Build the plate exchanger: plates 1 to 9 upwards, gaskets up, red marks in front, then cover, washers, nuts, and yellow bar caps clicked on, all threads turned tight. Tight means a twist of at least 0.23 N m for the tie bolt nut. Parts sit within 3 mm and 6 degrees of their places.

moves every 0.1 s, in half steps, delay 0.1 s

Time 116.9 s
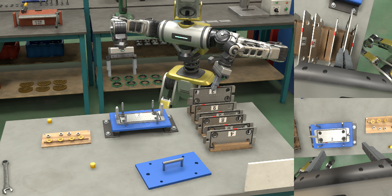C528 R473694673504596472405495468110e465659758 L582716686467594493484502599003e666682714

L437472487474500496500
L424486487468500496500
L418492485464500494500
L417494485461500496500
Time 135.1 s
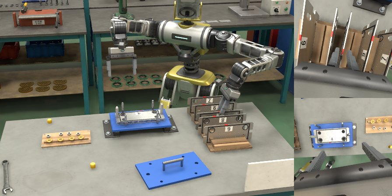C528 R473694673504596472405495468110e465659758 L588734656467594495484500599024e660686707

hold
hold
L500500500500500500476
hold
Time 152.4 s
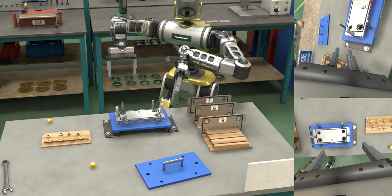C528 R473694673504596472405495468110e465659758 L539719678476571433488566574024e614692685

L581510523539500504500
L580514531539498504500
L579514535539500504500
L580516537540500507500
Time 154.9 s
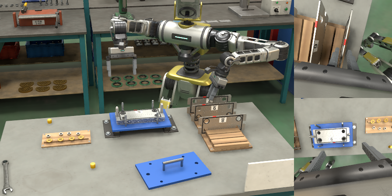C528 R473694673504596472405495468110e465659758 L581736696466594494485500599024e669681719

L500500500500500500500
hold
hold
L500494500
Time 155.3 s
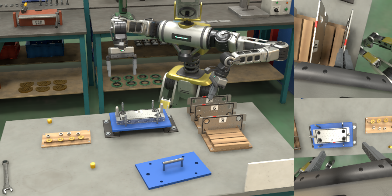C528 R473694673504596472405495468110e465659758 L581736696467594495484500599003e669681719

L500486500
L500468500
L500450500
L500428500
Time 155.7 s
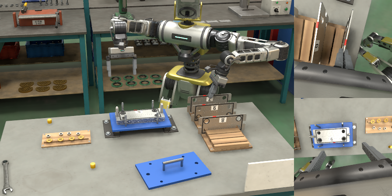C528 R473694673504596472405495468110e465659758 L582731696467594495484500599003e669680719

L496414499
L487416496494500500500
L473428491488500498500
L454450487480500497500e448508434
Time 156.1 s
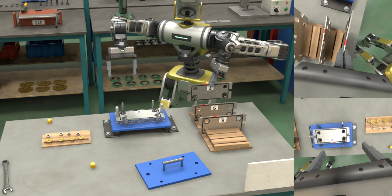C528 R473694673504596472405495468110e465659758 L581716695467594493484502599003e667680716

L437470481472500497500e432508425
L425486477466500495500
L422494476464500494500
L417494477464500494500
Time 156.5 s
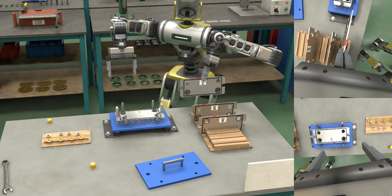C528 R473695673504596472405495469110e465659758 L566709691471591472485524596003e647683696

L417494477463500496500
L417496477463500496500
L419498477464500494500
L418502479464500494500e401484475
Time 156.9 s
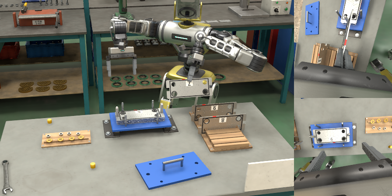C528 R473694673504596472405495469110e465659758 L549708686474582449486550586003e624684686

L418510479461502496500e406476485
L419518477461502496500
L419526477464500494500
L419528477464500494500
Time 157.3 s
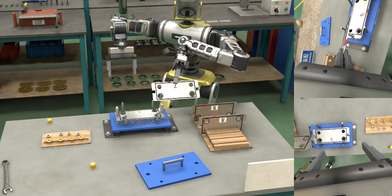C528 R473694673504596472405495469110e465659758 L533710682477568430488569571003e608681684

L418528479462500494500
L418528479462500494500
L418530479465502492500
L418530479465502492500e414514530
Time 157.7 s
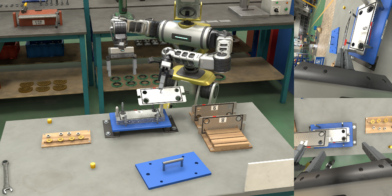C528 R473694673504596472405495468110e465659758 L516715677480547414491586549003e588684686

L420528480464500494500e417514535
L427526484466500495500e424518538
L439524486472500495500e437520536
L456516487480500496500
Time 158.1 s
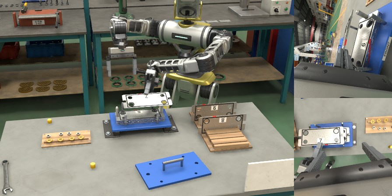C528 R473695673504596473405495469110e465659758 L497722673481521404496597523003e567688696

L473512491489500496500
L489508494
L499504497498500499500
hold
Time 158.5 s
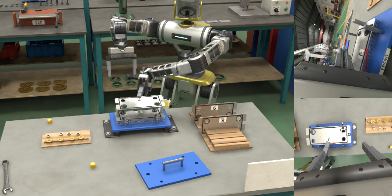C528 R473694673504596472405495468110e465659758 L492723671482515403497599515003e564689698

hold
L501504498
L499510497
L499518497
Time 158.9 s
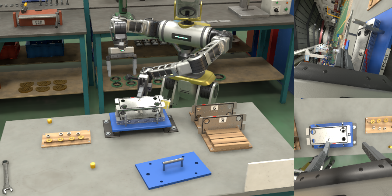C528 R473694673504596472405495468110e465659758 L492724671481514403497599515003e564690698

L500524500498500499500
L500530500
L500536500
L501536498
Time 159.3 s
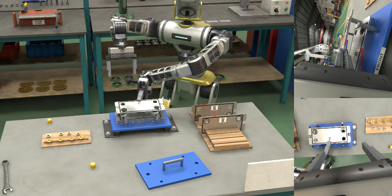C528 R473694673504596472405495468110e465659758 L492730671481514403498599515003e563694699

L501536498
L501524498
L501514498500500500510
L501504498500500500506
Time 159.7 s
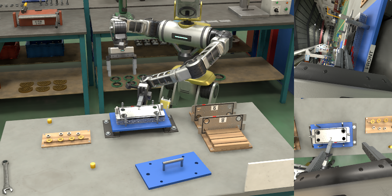C528 R473694673504596472405495468110e465659758 L492736671481514403498599515003e562697701

hold
hold
L499500502
L501498504
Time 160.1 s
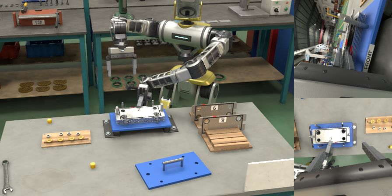C528 R473694673504596472405495468110e465659758 L492737671482514403498599515009e562698701

L499498508
L497498516
L497494522
L500480525
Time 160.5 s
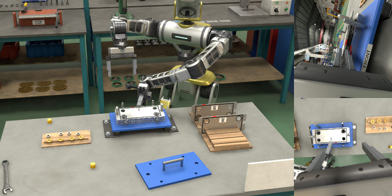C528 R473694673504596472405495468110e465659758 L491736674481514403498599515009e562698701

L506462525500500500515e497474495
L517446518504500501500
L530438510508500501500
L548446495515500501500
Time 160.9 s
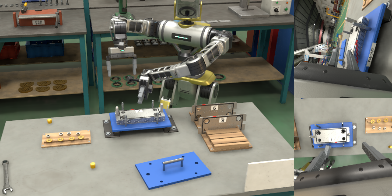C528 R473694673504596472405495468110e465659758 L494727678481516403497599517024e562693700

L562460485522500503500
L577478473530498506500e587476453
L587492468536498506500e604476454
L590498465538500506500
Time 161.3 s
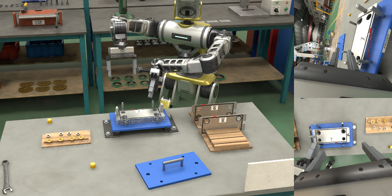C528 R473694673504596472405495468110e465659758 L508720674481533408495594534024e576687691

L590498465538500506500
L590496465538500506500
L591498467538500506500
L591500467538500506500
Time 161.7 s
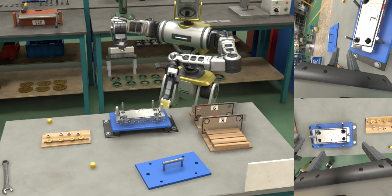C528 R473694673504596472405495468110e465659758 L527720667478557421491580559024e603684684

L591500467539500504500e620486519
L591502467539498504500e613484527
L589504468538498506500
L590510469538500506500
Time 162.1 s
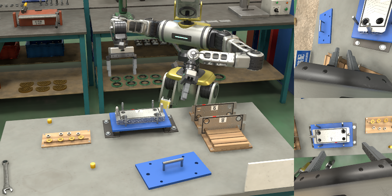C528 R473694673504596472405495468110e465659758 L547720660476576439487560579024e629681688

L590512469538500506500
L590516471538500506500
L590516471539500504500
L590514471539500504500
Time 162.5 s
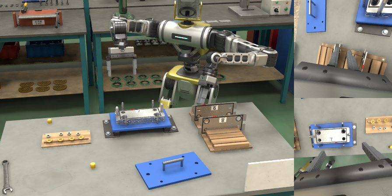C528 R473694673504596472405495468110e465659758 L568723653471589466485531594024e651681699

L587514472538500506500
L578512473534500505500
L568510478528500503500
L547506484520500503500
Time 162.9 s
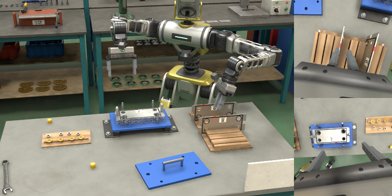C528 R473694673504596472405495468110e465659758 L584725648467594486484509598024e655682703

L530504491514500503500
L514502496
hold
hold
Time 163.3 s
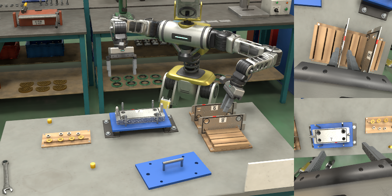C528 R473694673504596472405495468110e465659758 L589726646466594495484500599024e656682703

L500510500
L500522500
L500534500
L500540500
L500538500
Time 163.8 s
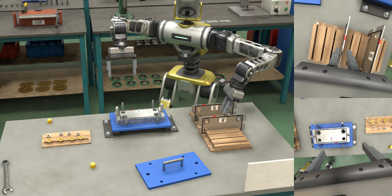C528 R473694673504596472405495468110e465659758 L589730646466594494484500599024e656683703

L500528500
L500514500
hold
hold
